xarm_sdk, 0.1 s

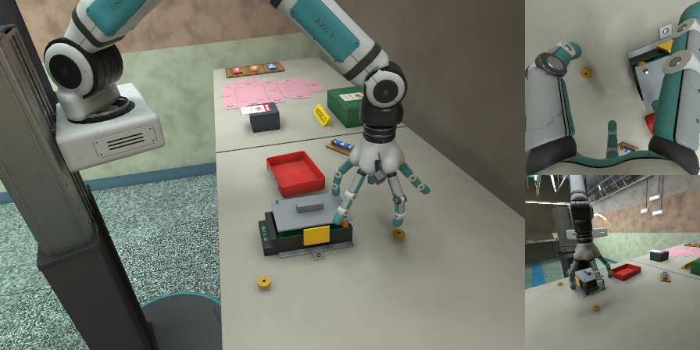R 516 -396 107, 0 0 -100, 11 99 0, 144, tips 0 -77 147, 110 -36 132, 48 66 147, -48 66 147, -109 -35 133. Base. Camera 63 -825 555, 36 77 -52, 88 -47 -9
arm.set_servo_cartesian([516.2, -395.8, 107.3, -179.9, 0.0, 173.9])
arm.set_gripper_position(775)
arm.move_thumb(0.0, -77.4, 147.0)
arm.move_index(110.3, -35.9, 131.6)
arm.move_middle(48.0, 65.6, 147.0)
arm.move_ring(-48.0, 65.8, 147.0)
arm.move_little(-108.7, -35.0, 133.1)
base.move(0.0, 0.0, 0.0)

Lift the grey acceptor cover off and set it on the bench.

arm.set_servo_cartesian([510.2, -391.5, 109.2, -179.9, -0.1, 173.1])
arm.set_gripper_position(691)
arm.move_thumb(0.0, -72.4, 147.0)
arm.move_index(113.3, -36.6, 128.5)
arm.move_middle(41.0, 56.5, 147.0)
arm.move_ring(-41.0, 56.8, 147.0)
arm.move_little(-112.5, -36.2, 129.2)
base.move(-0.1, 0.2, 0.0)
